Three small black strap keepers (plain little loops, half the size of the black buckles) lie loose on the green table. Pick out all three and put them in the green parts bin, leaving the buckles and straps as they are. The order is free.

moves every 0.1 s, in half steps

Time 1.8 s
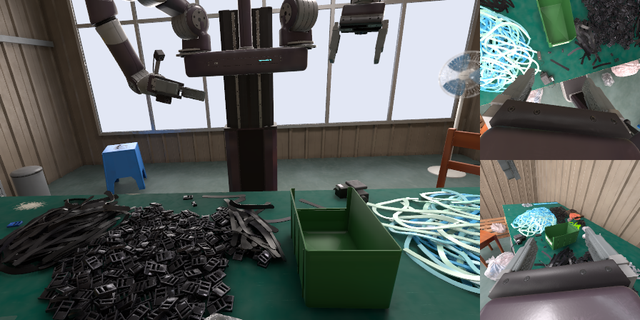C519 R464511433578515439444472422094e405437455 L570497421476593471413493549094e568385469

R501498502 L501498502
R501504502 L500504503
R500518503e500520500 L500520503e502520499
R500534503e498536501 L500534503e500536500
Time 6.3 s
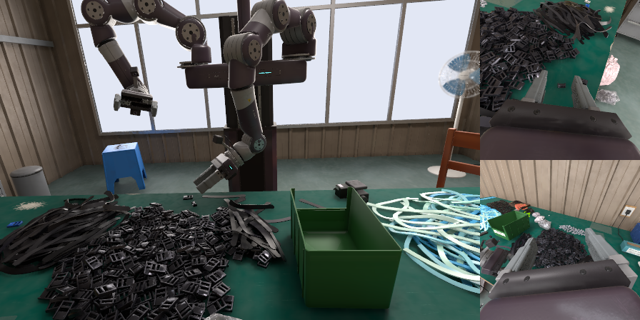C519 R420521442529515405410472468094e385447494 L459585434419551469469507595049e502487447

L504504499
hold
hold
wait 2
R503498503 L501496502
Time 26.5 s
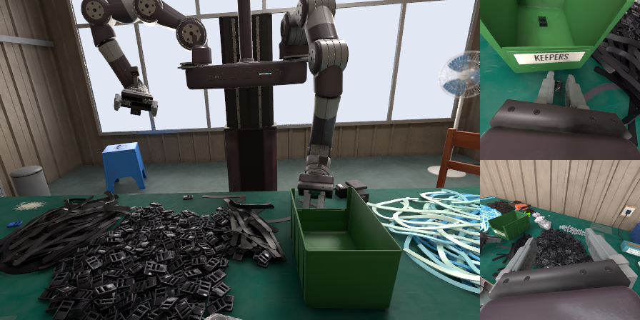C519 R421521443529515405410472468094e385447495 L540596396471558424407500536017e558494435

hold
hold
hold
hold
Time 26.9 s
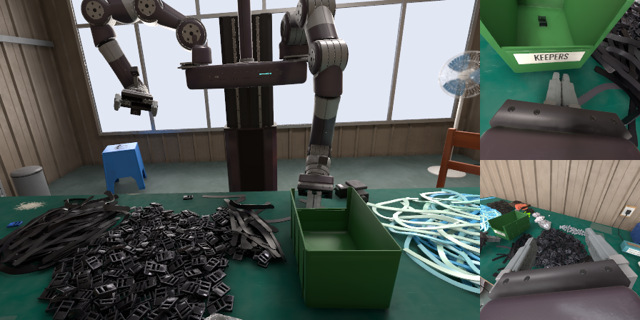C519 R421521443529515405410472468094e385447495 L540596396471558424407500536006e558495435

L505484503502498499500
L507466505502496496500
Re499500498 L507442502502492490500e480442457
L508426494506488488500
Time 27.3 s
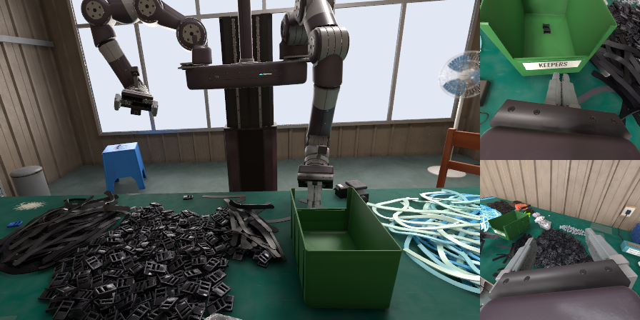C519 R421521443529515405410472468094e385447494 L542588397477561424405504531006e557487431

L506418472510484484500
L504420451516484485500
L502436429520484486500
R503498503 L500456415524484491500
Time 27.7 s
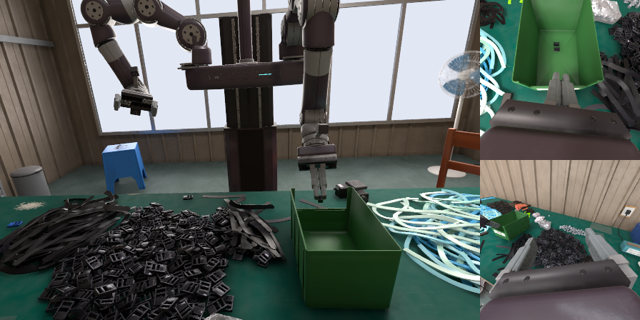C519 R420521443529515405410472468094e385447494 L542574387490569429403510523006e548466426

L495482406526482497500
L497506404525480503500
L498532412522482505500
L498552424518486506500
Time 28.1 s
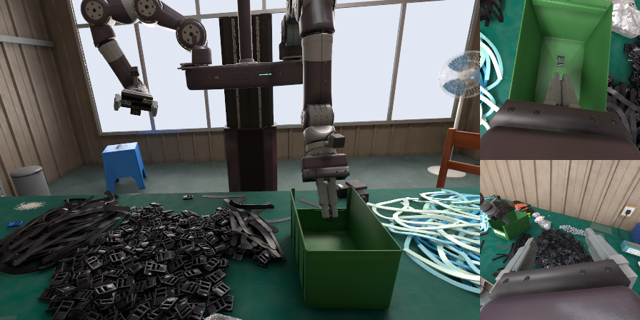C519 R421521443529515405409472468094e385447495 L541577365499582443401505510006e545463423

L498562447512488506500
L501562466507490505500
L502556480501494504500
L502550490501494504500
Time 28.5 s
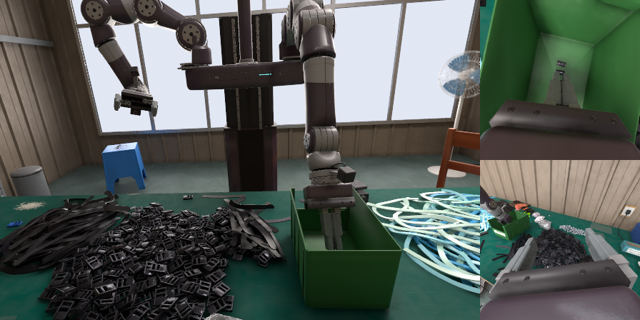C519 R421521443529515405409472468094e385447495 L541590358499585447400501504006e545479422

L503536497
L504526502498498501500
L504514502
L503506503500500500523
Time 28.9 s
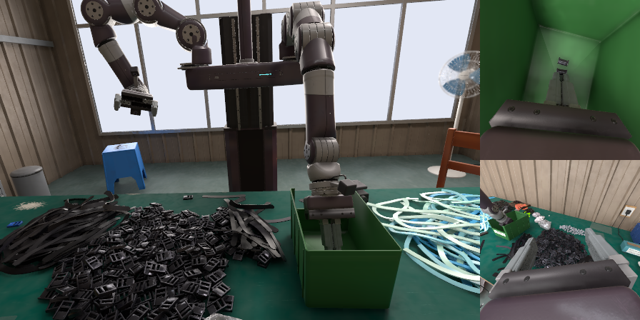C519 R421521443529515405410472468094e385447495 L541595358499585447400500503008e545486423

hold
hold
hold
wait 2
L502484509
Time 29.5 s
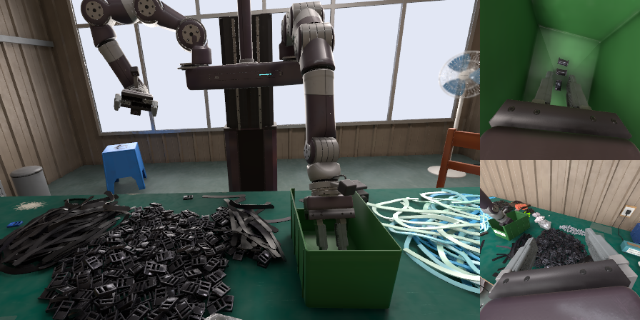C519 R421521443529515405410472468094e385447495 L541595358499585447400500503029e545486423

L501464514499502498500
L503438523499504498500
L504420530500504497500
L506404536502506496500
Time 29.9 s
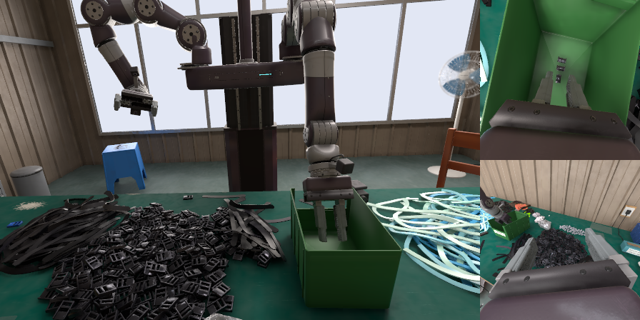C519 R421521443529515405410472468094e385447495 L541583362499585447400502505029e545472422

L506398539499506496500
L506396542495506497500
L505400545489506496540
L507412543485506497540
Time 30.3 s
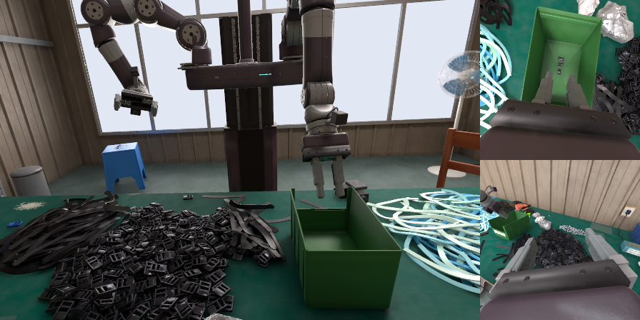C519 R421521443529515405410472468094e385447495 L542562370499582443401505509040e545449426

L506426539479506496540
L505442532479504496525
L503456526482504497500
L502468519486502499500
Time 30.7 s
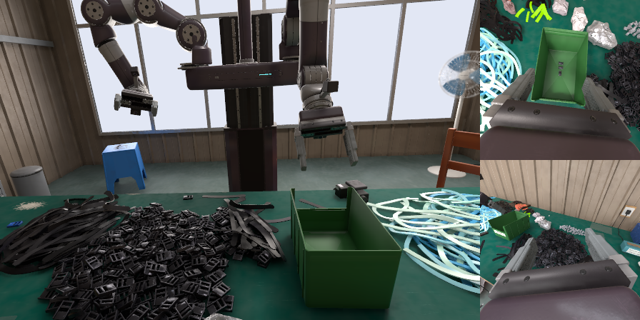C519 R421521443529515405410472468094e385447495 L542549377499573432401509512094e545439432

L503478513490502500500
L504490507493500501500
L504496505497500500500
hold
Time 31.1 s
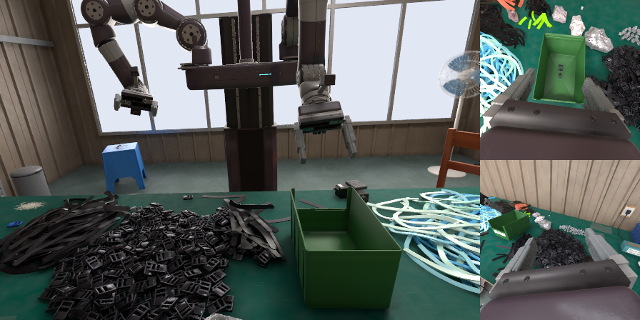C519 R421521443529515405410472468094e385447495 L543546379499570428401510512094e545438433

hold
hold
hold
hold
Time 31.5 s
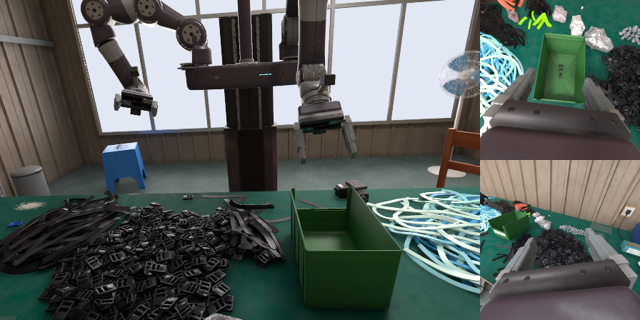C519 R421521443529515405410472468094e385447495 L543546379499570428401510512094e545438433

hold
hold
hold
hold
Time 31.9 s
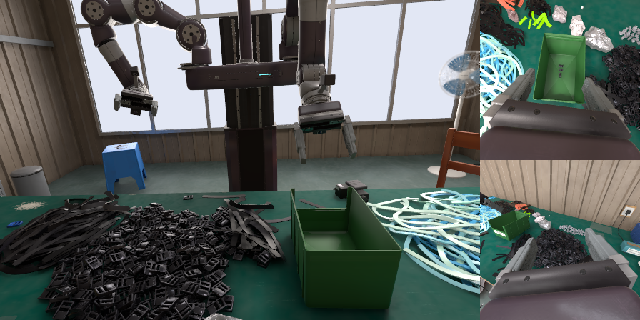C519 R421521443529515405410472468094e385447495 L543546379499570428401510512094e545438433

done
